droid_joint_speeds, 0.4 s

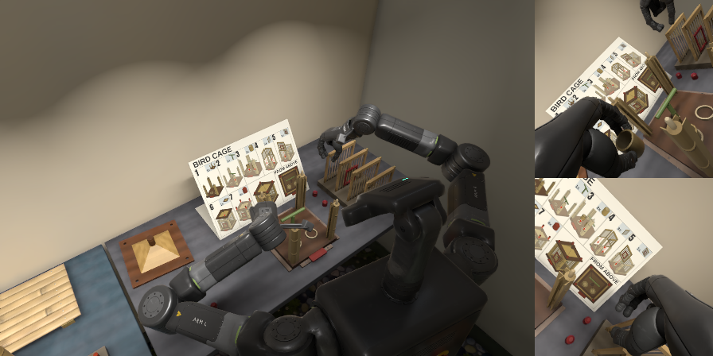R joints 101 48 -81 90 80 -69 22, 590 -218 225, 1 -1 -100, 93 37 0, 21, tips 15 29 124, 24 65 125, 6 65 125, -10 40 66, -22 39 60. L joints 71 42 -56 138 42 -91 60, 426 88 190, 24 -9 -97, -91 33 -26, 27, tips 15 -25 124, 23 -68 126, 6 -68 125, -10 -42 56, -22 -42 51. Torso joints 245. Base. Camera -188 357 1013, 67 -29 -68, -42 -91 -2

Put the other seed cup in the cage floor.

[-0.01, -0.10, 0.05, -0.76, 0.07, 0.01, -0.41, 0.77, 0.000, 0.000, 0.000, 0.000, 0.000, 0.000, 0.000, 0.000, 0.000, 0.000, 0.000, 0.000, 0.000, 0.000, 0.000, 0.20, -0.78, -0.34, -0.41, -0.36, -0.41, 0.36, 0.87, 0.000, 0.000, 0.000, 0.000, 0.000, 0.000, 0.000, 0.000, 0.000, 0.000, 0.000, 0.000, 0.000, 0.000, 0.000, -0.002, 0.000, 0.000, 0.000]
